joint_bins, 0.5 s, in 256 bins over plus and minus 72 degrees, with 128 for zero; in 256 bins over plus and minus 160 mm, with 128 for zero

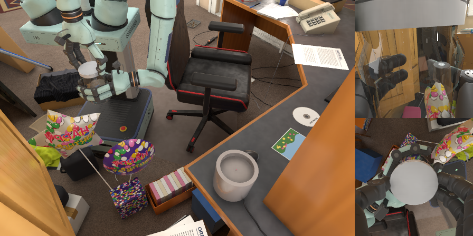R joints -70 65 -37 71 -2 80 124, 480 263 284, 0 0 -100, -34 -94 0, 73, tips 0 -49 176, 15 47 178, -15 46 178. L joints 39 50 -4 118 43 94 -117, 501 217 204, 41 -91 0, -91 -41 -1, 29, tips 0 29 174, 15 -22 175, -15 -22 175. Torso joints 533. Camera 1096 691 780, -65 -12 -75, -18 98 -1

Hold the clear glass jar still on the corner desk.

128 128 128 128 128 128 128 126 128 100 134 128 150 132 128 151 133 128 128 128 128 128 128 128 22 128 128 128 128 128 128 128 128 128 128
